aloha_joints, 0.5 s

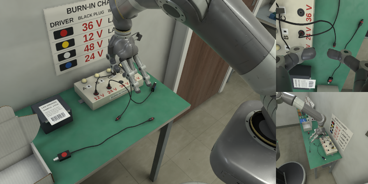R joints -40 50 -58 100 29 70 131, 615 -10 175, -1 0 -100, -99 12 1, 22, tips 0 -25 157, 30 124 157, 0 20 159, -30 125 157. Torso joints 790. Base. Camera 137 560 754, 42 -61 -67, -78 -62 8
[-0.701, 0.864, -1.014, 1.752, 0.510, 1.224, 2.294, 0.14, 0.000, -0.025, 0.157, 0.030, 0.124, 0.157, 0.000, 0.020, 0.159, -0.030, 0.125, 0.157, 0.790, 0.000, 0.000, 0.000]

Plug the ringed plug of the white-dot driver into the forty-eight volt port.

[-0.808, 0.932, -0.927, 1.887, 0.690, 1.048, 2.311, 0.13, 0.000, -0.023, 0.158, 0.030, 0.124, 0.157, 0.000, 0.020, 0.160, -0.030, 0.125, 0.157, 0.790, 0.000, 0.000, 0.000]
